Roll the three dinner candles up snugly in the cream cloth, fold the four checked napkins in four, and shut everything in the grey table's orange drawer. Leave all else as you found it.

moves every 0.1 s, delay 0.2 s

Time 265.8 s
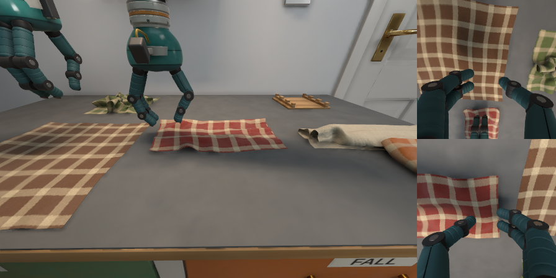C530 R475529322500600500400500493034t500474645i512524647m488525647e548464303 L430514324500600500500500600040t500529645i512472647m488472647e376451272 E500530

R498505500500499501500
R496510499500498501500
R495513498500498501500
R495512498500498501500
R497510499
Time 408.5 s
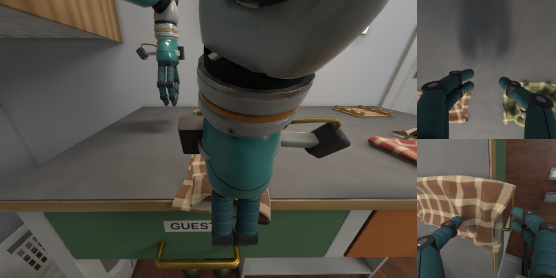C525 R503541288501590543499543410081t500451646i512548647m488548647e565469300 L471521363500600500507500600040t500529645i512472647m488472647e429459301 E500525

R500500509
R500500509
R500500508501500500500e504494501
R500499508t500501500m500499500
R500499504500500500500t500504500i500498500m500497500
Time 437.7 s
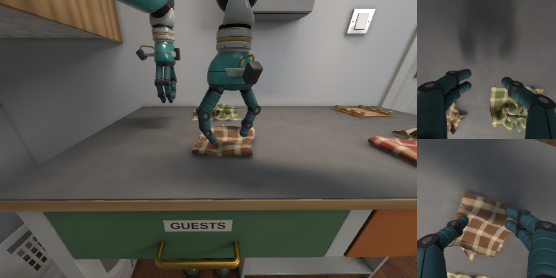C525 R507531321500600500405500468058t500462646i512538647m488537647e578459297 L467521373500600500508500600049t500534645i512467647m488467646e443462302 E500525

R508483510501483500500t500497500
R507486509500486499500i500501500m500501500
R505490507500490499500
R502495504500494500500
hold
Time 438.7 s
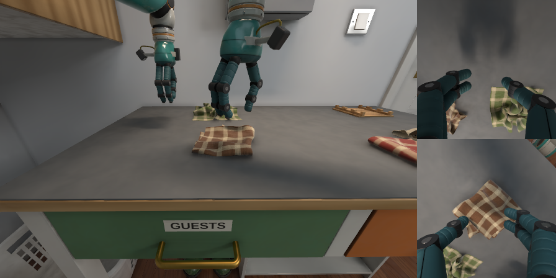C525 R512520327500600500421500439058t500462645i512537647m488537647e581455296 L467521373500600500508500600049t500534645i512468647m488467646e443462302 E500525

R491511521495489505500m500502500
R491513522494488505500
R491513523494488505500i500501500
R491514521495489505500
R491514519496490505500
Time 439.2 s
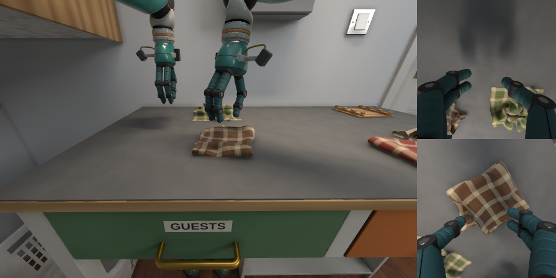C525 R507526338493599489435487425067t500457645i512541647m488542647e573461298 L467521373500600500508500600049t500534645i512467647m488467646e444462302 E500525

R494512513497492504500
R496510509498495502500
R498509504
R499509501
R501509500
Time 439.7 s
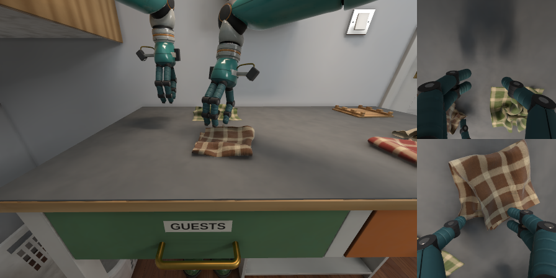C525 R504532345488597481447478418068t500457645i512542647m488542647e561468300 L467521373500600500508500600049t500534645i512467647m488467646e444462302 E500525

R501508500
R500506500
R499504500500499500500
R497503499500497500500
R495502498500496501500
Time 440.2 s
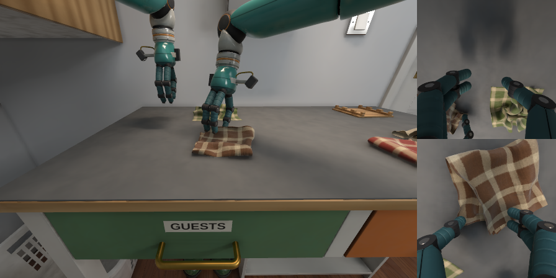C525 R504537345488597481447478418068t500457645i512542647m488542647e561471300 L467521373500600500508500600049t500534645i512467647m488467646e444462302 E500525

R493502498500495501500
R493502498500494500500
R493502498499494500500
R493501498499495500500
R492501497499495501500t500500501
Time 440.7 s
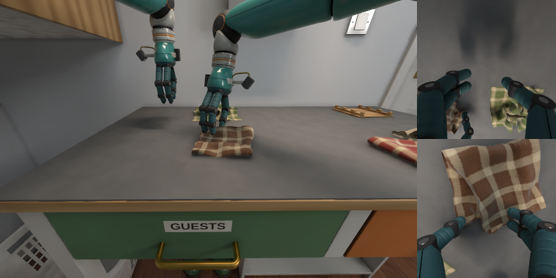C525 R501537345490598481454479414068t500457645i512542647m488542647e558471300 L467521373500600500508500600049t500534645i512467647m488467646e444462302 E500525

R493502497500494501500
R494502497500494500500
R493502497499494500500
R492502497499494501500
R493502496499494501500
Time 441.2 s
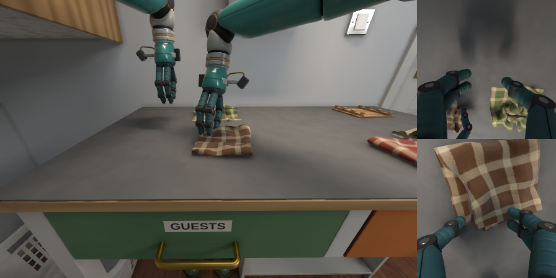C525 R498537344492598480463479410068t500456646i512542647m488542647e555471300 L467521373500600500508500600049t500534645i512468647m488467646e444462302 E500525

R493502496499495500500
R493502497499495500500t500501500
R493502497499494501500e492498500
R494502497499494501500
R495502497t500501500
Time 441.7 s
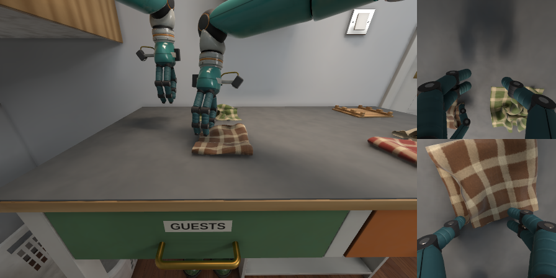C525 R495537342494598479471479407068t500456646i512542647m488542647e551471300 L467521373500600500508500600049t500534645i512467647m488467646e444462302 E500525

hold
R499498499
R499493500
R500489501
R501487501500499500500t500504500i500496500m500496500
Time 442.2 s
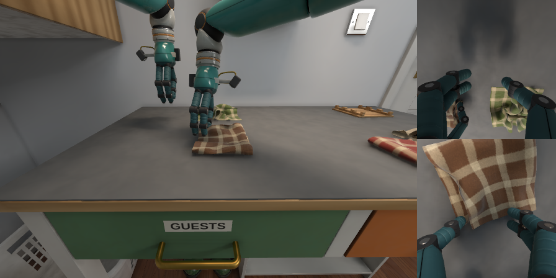C525 R494536342494598479475478406067t500457646i512542647m488542647e549470300 L467521373500600500508500600049t500534645i512467647m488467646e444462302 E500525

R504486503502498500500t500505500i500495500m500495500
R507486506504497499500t500505500i500495500m500495500
R513485510506496499500t500505500i500495500m500495500
R517485512508494499500i500497500m500497500
R520485513509492498500t500510498i500492499m500492499
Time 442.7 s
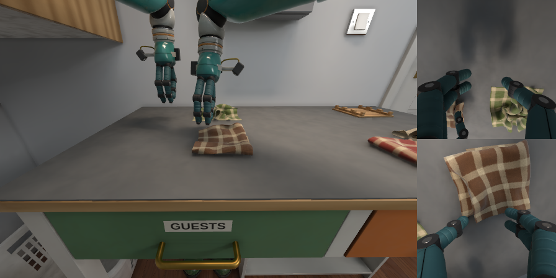C525 R496529344496598483479482404058t500462646i512537647m488537647e551467300 L467521373500600500508500600049t500534645i512467647m488467646e444462302 E500525

R519486512510492498500t500503500i500498500m500498500
R516488511509494499500t500499500
R513492508506495499500i500502500
R507496505503497499500t500497500
R502499501i500501500m500501500
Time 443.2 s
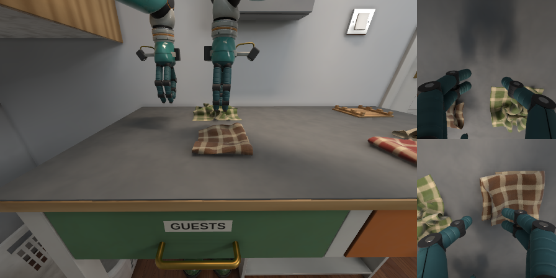C525 R506521351499600498491498400049t500467645i512533646m488533647e561461300 L467521373500600500508500600049t500534645i512467647m488467646e444462302 E500525

Re500496500
hold
hold
B501500500
B509497500
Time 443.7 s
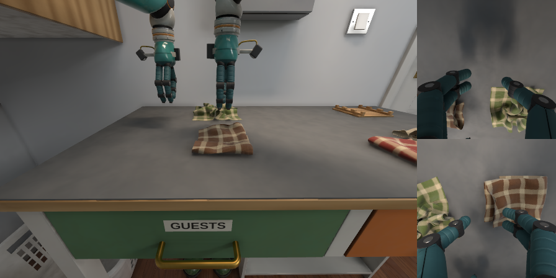C525 R507521351500600500492500400052t500465645i512534646m488534647e563459300 L467521373500600500508500600049t500534645i512468647m488467646e444462302 E500525

B523492500
B537487501
B545484501
R501502503 B545485500
B536488500
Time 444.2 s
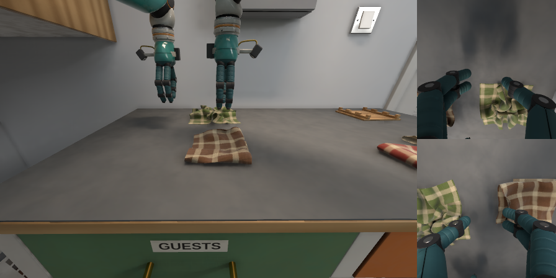C525 R509521354500600500494500400052t500465645i512534646m488534647e564459301 L469521376500600501506499600049t500534645i512467647m488467646e445462302 E500525

B520493500
L499498497500500500500
L499497496
hold
hold
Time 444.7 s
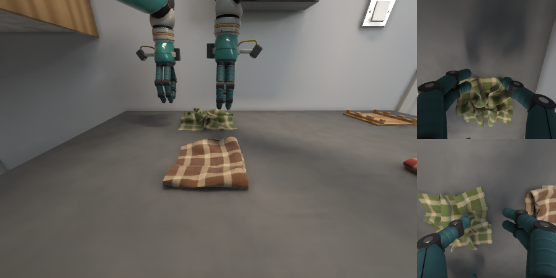C525 R512518356500600500493500400052t500465645i512534646m488534647e567455304 L472518377500600500507500600049t500534645i512467647m488467646e449458305 E500525

hold
hold
hold
R502502501500498500500t500504500i500496500m500496500 L504501494t500497500i500504500m500504500
R504505504500497500500i500497500m500497500 L509503488t500495499
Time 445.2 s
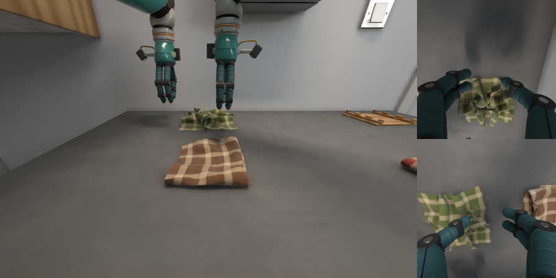C525 R509520353500600500494500400052t500465645i512534646m488534647e565458303 L469521375500600500506500600049t500534645i512467647m488467646e447462303 E500525

R505507506500496500500t500512498i500491499m500491499 L511504483t500497500i500503500m500503500
R506507506500495500500t500503500i500498500m500498500 L513503479500500500500t500494499i500505499m500504499
R506508506500494500500t500510498i500492499m500491499 L514504478t500500501i500501500m500501500
R506509507500494500500t500497501i500501500m500501500 L514505479
R505510506500495500500t500496501i500502501 L512506483
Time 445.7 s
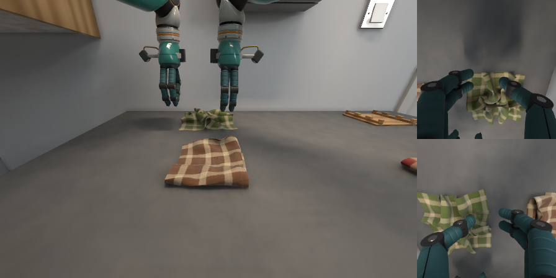C525 R511523356500600500500500400037t500473644i512528646m488528646e565460303 L473522368500600500506500600041t500529645i512472646m488471646e436460303 E500525

R505509505500496500500 L510507488t500501500i500499500
R504509503 L508509492
R503510502500498500500 L506510495500500500500
R502511502 L504512496
R501511502501499500500 L503514497
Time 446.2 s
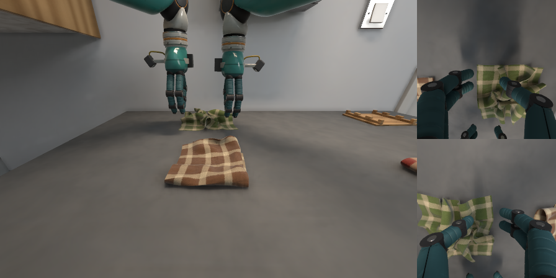C525 R514528359500600500508500400041t500470645i512529647m488528646e565463303 L480526359500600500506500600042t500530646i512472646m488471646e431461303 E500525

R501511502501499500500 L503516498
R502511502500499500500 L503516498
R502509501 L503512498
R501507501500499500500 L502509499
L501505500
